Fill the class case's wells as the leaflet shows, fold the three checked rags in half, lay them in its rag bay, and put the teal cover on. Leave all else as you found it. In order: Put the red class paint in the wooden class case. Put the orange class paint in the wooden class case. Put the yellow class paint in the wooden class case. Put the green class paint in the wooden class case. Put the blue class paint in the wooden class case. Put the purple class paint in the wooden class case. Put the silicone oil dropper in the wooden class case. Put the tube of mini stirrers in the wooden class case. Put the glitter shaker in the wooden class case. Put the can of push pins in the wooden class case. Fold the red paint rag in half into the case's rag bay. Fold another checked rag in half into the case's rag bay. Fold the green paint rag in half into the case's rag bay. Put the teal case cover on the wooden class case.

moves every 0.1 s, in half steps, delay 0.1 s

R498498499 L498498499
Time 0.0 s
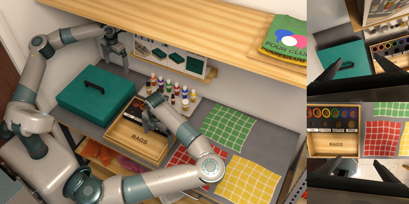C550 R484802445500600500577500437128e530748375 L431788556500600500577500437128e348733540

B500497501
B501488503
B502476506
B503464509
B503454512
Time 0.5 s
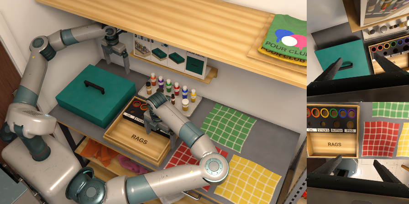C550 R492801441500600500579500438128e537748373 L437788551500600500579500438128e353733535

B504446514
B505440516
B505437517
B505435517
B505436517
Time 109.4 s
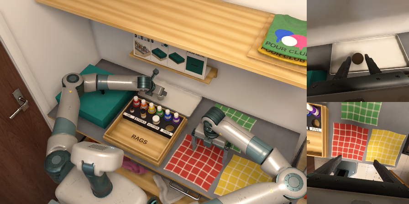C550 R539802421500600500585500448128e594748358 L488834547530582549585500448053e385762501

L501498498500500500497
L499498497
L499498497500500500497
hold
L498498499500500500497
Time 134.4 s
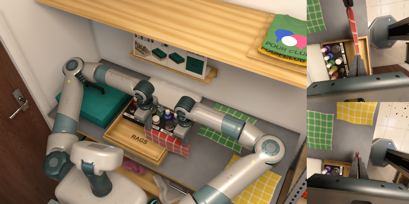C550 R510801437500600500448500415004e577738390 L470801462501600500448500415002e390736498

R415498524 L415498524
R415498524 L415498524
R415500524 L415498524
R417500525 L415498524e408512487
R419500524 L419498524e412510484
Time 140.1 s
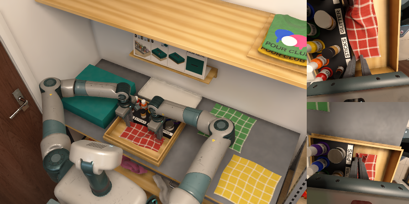C550 R484843475500600500448500415003e549761422 L443843499500600499448500415018e359764497

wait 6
R501498496 L501498496
hold
hold
L501498496
R501498496
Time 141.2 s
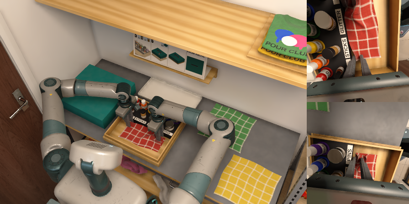C550 R484843474500600500448500415018e549761422 L444843499500600499448500415018e359764497

hold
L501496498
R501490498 L501488498
R501480498 L501478498
R500466496 L500464496
R500454496502500501504 L500454496502500501503
R499444493 L499444493
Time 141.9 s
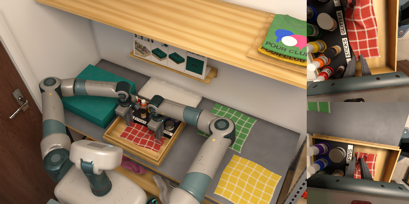C550 R484839474500600500448500415018e550758421 L444839499500600500448500415018e359761497

R497438492500500500509 L497438490502500501510
R494436487 L494434487500500500500
R491436484500500500506 L491436484500500500507e495466496
R490442483 L491442484
R493452484500500500503 L493452484500500500503
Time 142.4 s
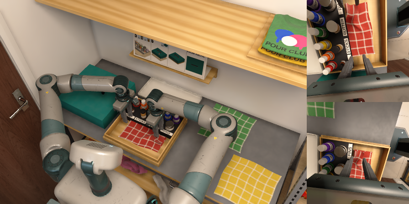C550 R483825472500600500448500415037e550751420 L442825497500600500448500415037e357755496

R494464487 L496464488
R497476492 L497476492
R498486495 L498486495
hold
hold
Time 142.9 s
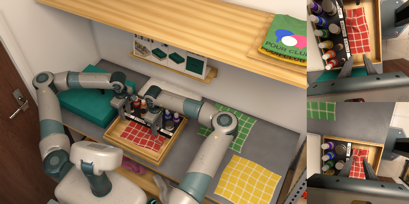C550 R482820471500600500448500415040e550747420 L441820495500600500448500415040e356752496

R501498496
hold
B500500499
B500498489
B500496473
B500495460
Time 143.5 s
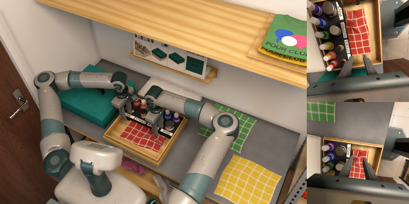C550 R486820468501600500445500417040e553747415 L447820495501600500445500417040e363752498

B500494459
B500495470
hold
hold
hold
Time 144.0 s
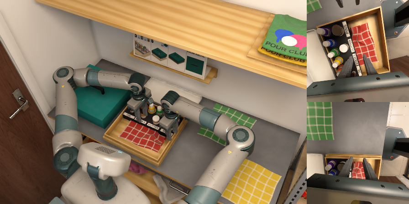C550 R499820462500600500438500422040e560747403 L462820491500600500438500422040e377752502

hold
hold
L504496495
hold
hold
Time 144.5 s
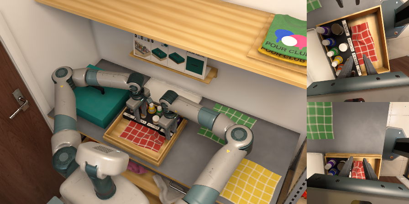C550 R499820462500600500438500422040e560747403 L462820491500600500438500422040e377752502

hold
hold
hold
R493502497500498500497 L492502493500498500497
R484508496 L480508490500498500489
R469520496500494500491 L462518483500494500500
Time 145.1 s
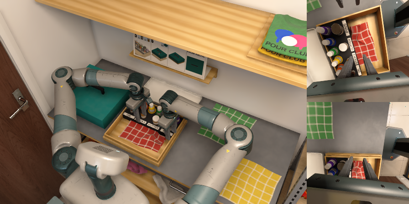C550 R498820462500600500438500421037e559748404 L461820491500600500438500421029e376753502

R457528496500492500482 L447528477500492500490
R445536493500490500500 L432536471500490500500
R438540493500490500491 L425540468500490500491
R438544495502490501500 L421544466500490500500
R439546495502490501500 L426546469500490500500
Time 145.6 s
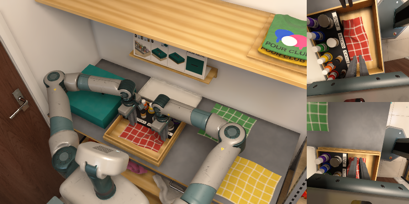C550 R487828461500600500443500418009e553753410 L447827486500600500444501417010e362758499

R451550493502490501500 L440550472499492502500
R465554495 L457554479499494502500
R480554496 L475554486
R491550496500498500503 L488548493500498500503e491516496
R497538497500498500503 L493536495
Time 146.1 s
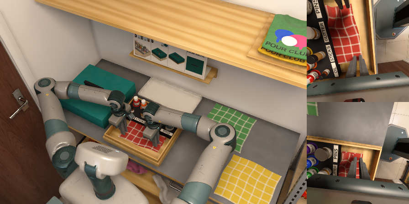C550 R479839461500600500448500415009e548760414 L437839482500600500448500415010e354763495

R497526497500500500495 L497526497500500500495
R499512497
hold
hold
hold
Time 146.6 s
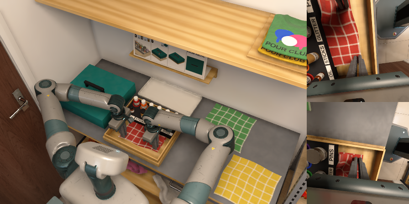C550 R478844461500600500448500415006e548762414 L436844482500600500448500415007e353764495

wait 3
R501500498 L501500498
hold
L499502497
hold
R499500497
hold
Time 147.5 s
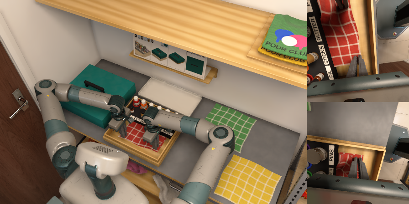C550 R478845461500600500448500415006e548763414 L436845482500600500448500415007e353765495

L501500496
R500500494 L500500496
R496500488 L499500493
R494500483 L495498491
R491500479 L494498489
R489500478 L492498488
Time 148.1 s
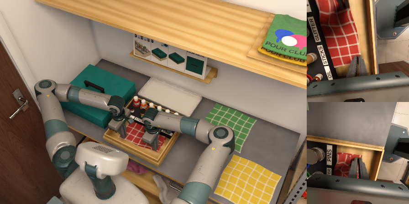C550 R477845458500600500448500415006e548763414 L435845480500600500448500415007e353765495

R489500478 L492500488
R489500478 L492500488
R490500477 L492502488
R489500478 L492502488
R489500478 L494502489
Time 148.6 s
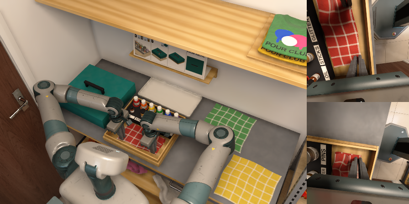C550 R475845454500600500448500415006e548763414 L434845478500600500448500415007e351765494

R491500484 L495500491
L496500494
hold
hold
R501490498 L499492497
R501480498 L499480497
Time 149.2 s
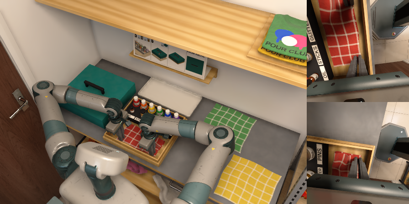C550 R474845453500600500448500415006e548763414 L433845478500600500448500415007e351765494

R503464499 L501464498
R503452499 L503452499
R503444499 L503444499
R505444498499500502507 L505444498500500500506
R516448491 L518446492
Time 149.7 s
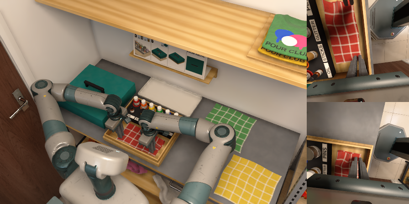C550 R474836453500600500448500415006e548757413 L433836478500600500448500415007e350762494

R532454485500498500518 L532454485500500500512
R548466476 L551466475
R562478469500500500512 L563478467499500502512e578482531
R573486462 L576486461e599480533
R582490457500500500504 L583488458500500500504e608482530
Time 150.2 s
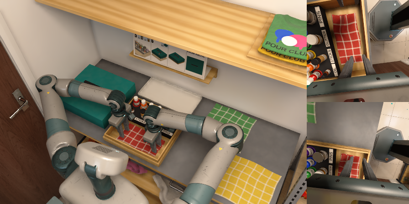C550 R483829449500600500448500415036e558753406 L442829474500600500448500415036e364757499

R587490455 L589492456e616492527
R592492453 L591492455e619492521
R594496453 L596494454e620496518
R596500454 L598498455e623494510
R598498455 L599498456e626496503
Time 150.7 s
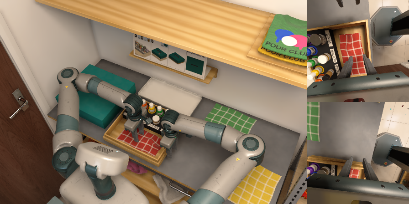C550 R503827440500600501448500414040e574752389 L463827465500600500448500415040e391755504

R598498455 L598498455e624498496
R596498454 L598498453
R596498454 L598498453
R596498454e546504411 L598498455
R596500454e543500407 L598498455
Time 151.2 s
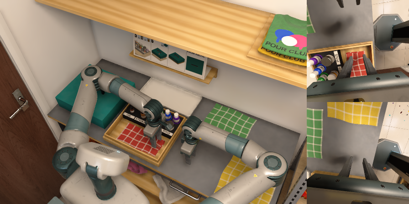C550 R525827430500600500448500414040e587753369 L485827455499600500448500415040e418754502

R596500454 L598498455
R596500454 L598500455
R595498456 L598498455
R595498456 L597498457
R595498456 L597498457
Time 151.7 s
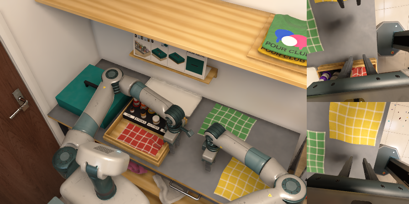C550 R549828419499600500448500414040e595754348 L509827444499600500448499415040e441755494

R595498456 L597498457
R595498456e511504423 L595498456
R595498456e509502424 L595498456
R594498458e506500425 L595498456
R592498457 L595498456e582498436
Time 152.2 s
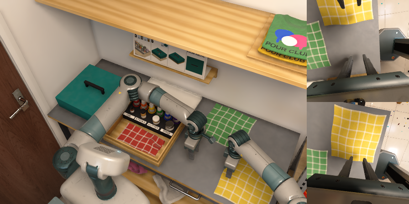C550 R568828410499600500448500414040e598755329 L529827436499600500448499415040e461756483

R592498457 L596498459
R592498457 L596498459
R590502458 L592504459
R585508460 L585510460
R572522466 L572522466
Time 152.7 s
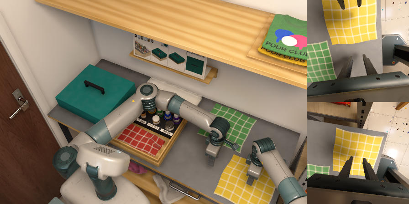C550 R589828401499600500448500414040e598757315 L551828426499600500448499415040e478757467

R557534471 L558532474
R541542478 L540542481
R526544484 L527546485
R517544490 L517546490
R512540492 L512540492
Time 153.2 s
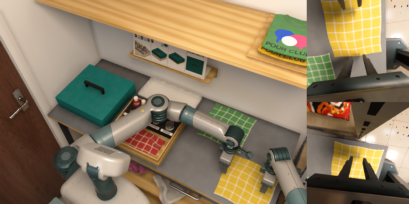C550 R601838396500600500448500414040e597761311 L562837421499600500448499415040e486763457

R507532492 L507532494e510518485
R504522495e499506502 L504522495
L501512496
hold
hold
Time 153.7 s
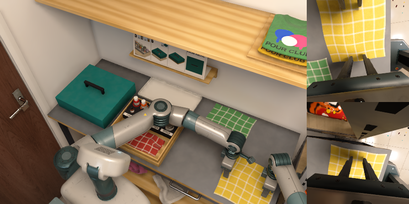C550 R602843395500600500448500414040e597762310 L564842420500600500448500415040e487765456

R498498499
hold
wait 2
R496496500 L495496502
R495496502
hold
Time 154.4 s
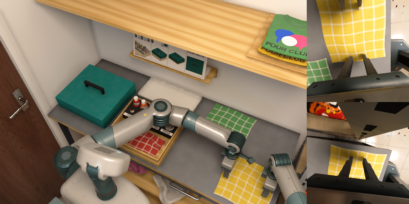C550 R602843395500600500448500414040e597762310 L564842420500600500448500415040e487765456

L496498500
hold
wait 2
R496506499 L498506499
R496514499 L498516499
R497520497 L496520499
